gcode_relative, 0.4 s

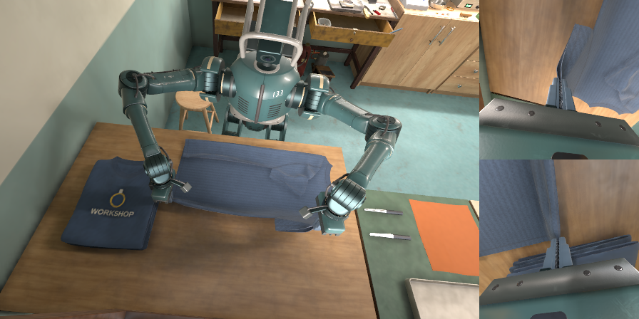R 531 -263 875, 7 0 -100, 99 8 7, 4. L 565 245 979, 7 1 -100, -99 -13 -7, 3. Base. Camera 813 -7 1663, -54 -3 -84, -17 98 7

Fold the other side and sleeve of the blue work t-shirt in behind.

T1 G91 G1 X-19.1 Y-1.8 Z9.8 A-0.1 B-0.8 C0.0 S6.2
T2 G91 G1 X-48.8 Y-3.3 Z25.1 A0.1 B-1.0 C-1.2 S5.8
